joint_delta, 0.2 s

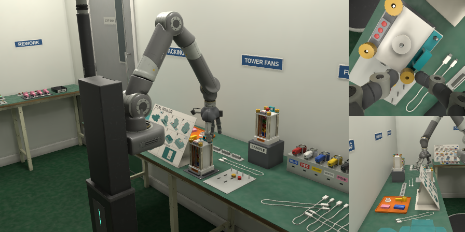R joints -1 27 -4 123 -5 35 -47, 500 -16 198, 0 0 -100, 84 54 0, 24, tips 0 -25 176, 30 103 173, 0 23 179, -30 101 173. Torso joints 866. Base. Camera -709 -1259 881, 59 75 -31, 78 -63 -4

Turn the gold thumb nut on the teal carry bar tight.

R531500536499466500390501t500499500i500513491m500500499r500516490 B500500500
